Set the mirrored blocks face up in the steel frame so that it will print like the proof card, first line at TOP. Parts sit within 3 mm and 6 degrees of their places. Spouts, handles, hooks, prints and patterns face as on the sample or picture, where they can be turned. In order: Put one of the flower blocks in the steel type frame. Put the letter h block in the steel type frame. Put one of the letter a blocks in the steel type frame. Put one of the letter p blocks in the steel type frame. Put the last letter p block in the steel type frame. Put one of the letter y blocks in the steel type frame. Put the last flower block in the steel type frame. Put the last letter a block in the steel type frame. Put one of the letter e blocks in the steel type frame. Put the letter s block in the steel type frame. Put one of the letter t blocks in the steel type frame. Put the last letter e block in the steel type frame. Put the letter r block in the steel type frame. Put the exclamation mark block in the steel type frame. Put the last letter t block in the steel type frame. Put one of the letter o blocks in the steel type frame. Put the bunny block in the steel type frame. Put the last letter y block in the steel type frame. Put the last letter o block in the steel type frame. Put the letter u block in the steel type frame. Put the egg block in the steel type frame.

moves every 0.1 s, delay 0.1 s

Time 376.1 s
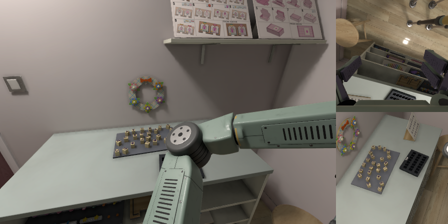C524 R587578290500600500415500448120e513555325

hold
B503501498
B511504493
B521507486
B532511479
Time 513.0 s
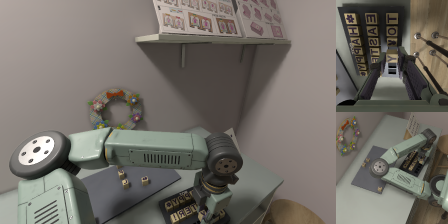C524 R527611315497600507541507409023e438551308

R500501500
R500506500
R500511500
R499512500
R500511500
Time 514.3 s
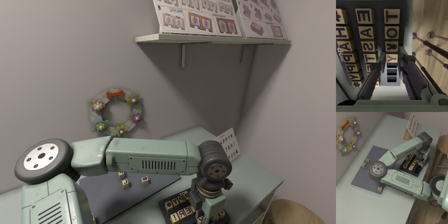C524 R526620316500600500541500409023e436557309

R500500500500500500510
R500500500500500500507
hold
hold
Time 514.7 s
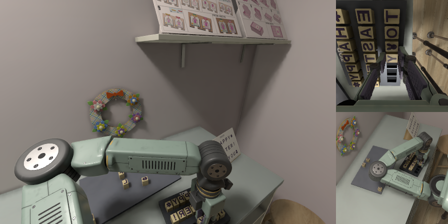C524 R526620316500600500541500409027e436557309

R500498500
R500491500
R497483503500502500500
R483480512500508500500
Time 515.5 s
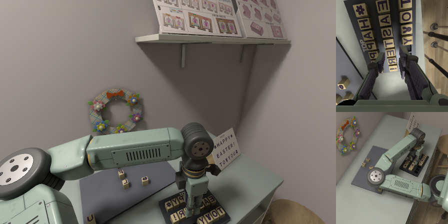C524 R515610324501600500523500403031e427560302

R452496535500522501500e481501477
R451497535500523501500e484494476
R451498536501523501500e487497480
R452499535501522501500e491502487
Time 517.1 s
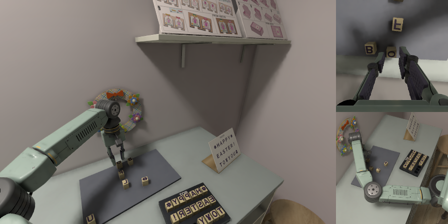C524 R442613377501600500419500441031e417569292

hold
R500506500
R500512500
R500514500
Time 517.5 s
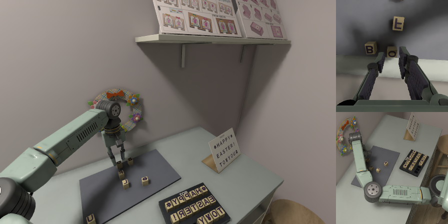C524 R442615377500600500419500441031e417569292

R500512500
R500507500
R500502500500501500469
hold
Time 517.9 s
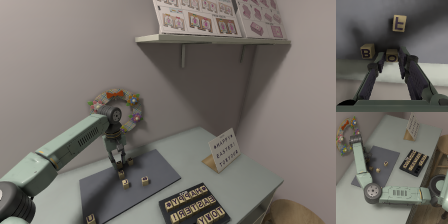C524 R442619377500600500419500441031e416572292

R501500500500500500500
hold
hold
hold
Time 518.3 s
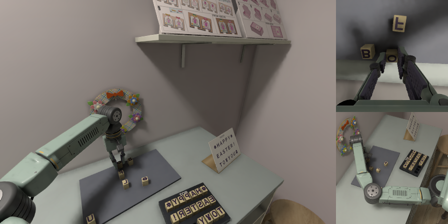C524 R442620377500600500419500441024e416572292

R500499500
R500491500
R501481499500499500500
R511474491500494500500
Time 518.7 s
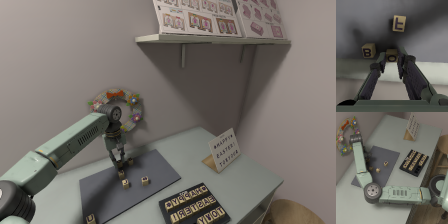C524 R442617377500600500419500441023e416571292

R522471481500489500500
R534477472501483500500
R542486466501479500500
R546493462501477500500
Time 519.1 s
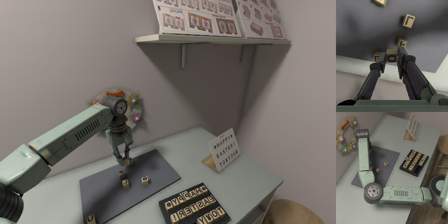C524 R453606368499600502433501426023e415564288

R547495461500477499500
R547496461500477499500
R547498462500477499500
R547500462501477499500
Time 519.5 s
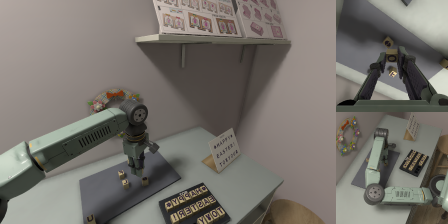C524 R474604351498600504462502408023e414558284

R548500461501476499500
R547501462501477499500
R548502462501477498500e512494515
R547504462501477498500e514503523
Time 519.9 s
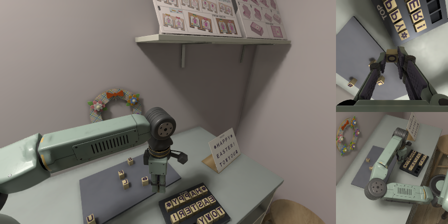C524 R495604334497600505497505400023e418550284

R546506463501477498500e519502528
R545508463501478499500e523502532
R541510467501480499500e526500531
R530512476500485498500e520500522
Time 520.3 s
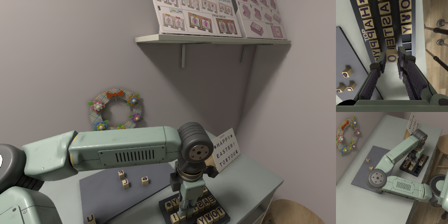C524 R512607320496600507526508404023e426550296

R517511486500491498500e512506515
R508507494500496499500e506508510
hold
R501500500
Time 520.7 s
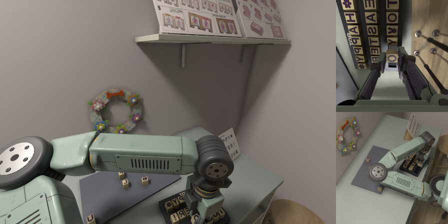C524 R521611312497600507541508409023e433551303

hold
R500501500
R500506500
R500510500
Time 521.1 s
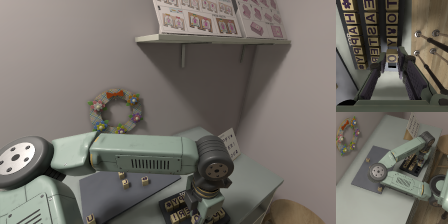C524 R521611312497600507541508409023e433551303

R500512500
R500512500
R500510500
R500509500
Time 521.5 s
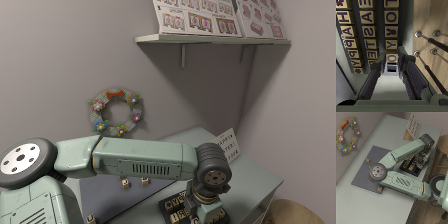C524 R521617312497600507541508409023e433553304

R499507501496500498500
R499506502493500497500
R499504502495500498500
R500501501
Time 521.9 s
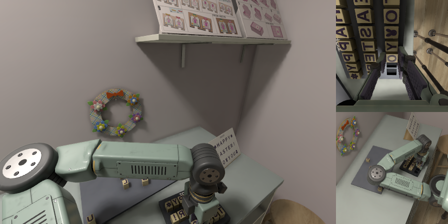C524 R521620313500600501541501409023e431557305

R500500500500500500500
hold
R500500500500500500510
R500500500500500500507
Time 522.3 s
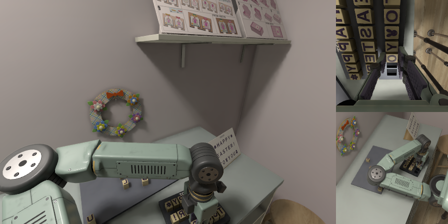C524 R521620313500600500541500409023e431557305

hold
hold
R500498500
R500490500
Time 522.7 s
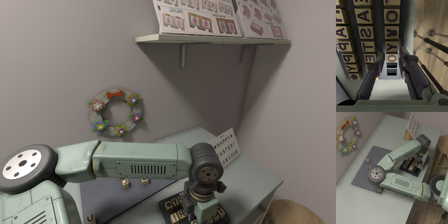C524 R521620313500600500541500409031e431558305

R495482500
R477479501500498500500
R459480502500496500500
R446485503500496500500
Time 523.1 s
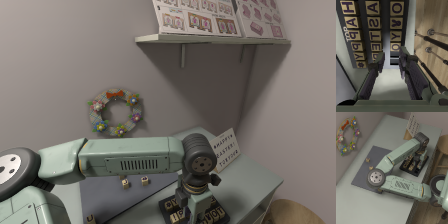C524 R514612313500600500543500410031e427556300

R440491503500495500500e461520449
R438494503500495500500e465515442
R437496503500495501500e473503437
R436499503499495501500e480498436
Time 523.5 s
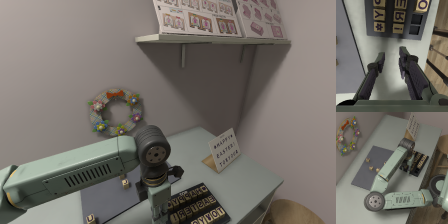C524 R488608315501600501549500413031e410562277

R437501503499495501500e487494439
R438502504500495501500e491502448
R438503504500495501500e494502452
R439507503500495501500e499497458
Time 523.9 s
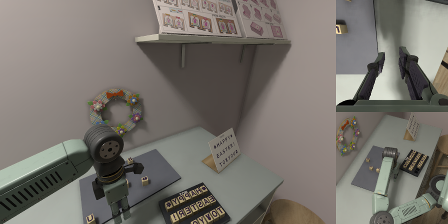C524 R460608316501600500556500417031e403562250

R446509503500495501500e500501469
R461511502
R477512502500498501500
R489508502
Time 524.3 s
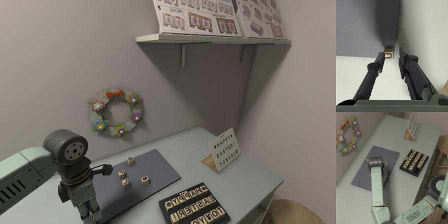C524 R440612317501600500561499420031e403564236

hold
R500500500
hold
R500501500
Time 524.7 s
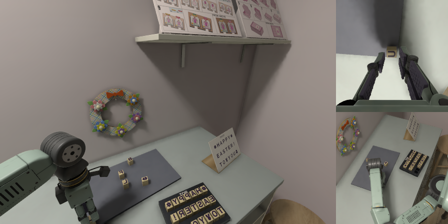C524 R438613317500600500561500421031e402565235

R500507500
R500512500
R500514500
R500511500
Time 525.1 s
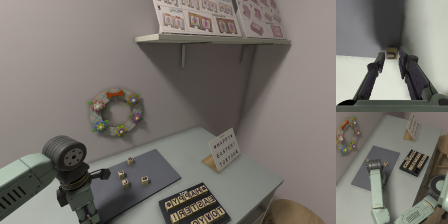C524 R438617317500600500561500421031e402566235

R500507500
R500503500501501500469
hold
R500500500500500500500
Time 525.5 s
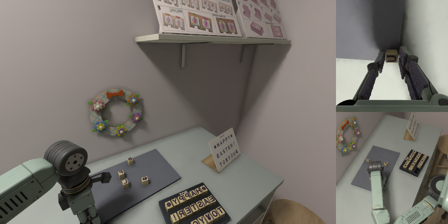C524 R438619317500600500560500420029e402568235

hold
hold
hold
R500498500
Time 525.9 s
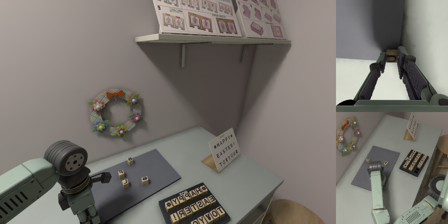C524 R438619317500600500561500421024e402568235

R500490500
R502481500
R514473499500501500500
R530470498501503501500
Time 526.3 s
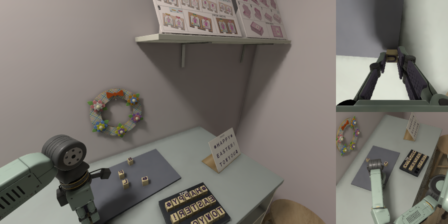C524 R439613317500600500561500420023e402566235

R545477496501504501500
R556486494501505500500
R561493494501505500500
R561497495501505500500
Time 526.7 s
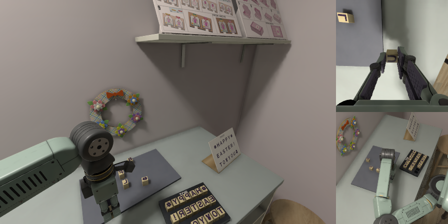C524 R457605316498600502556503417023e404557243

R563499494501505500500
R563500494501505500500e513492555
R561502494501506500500e515502563
R561506494501506499500e524503567
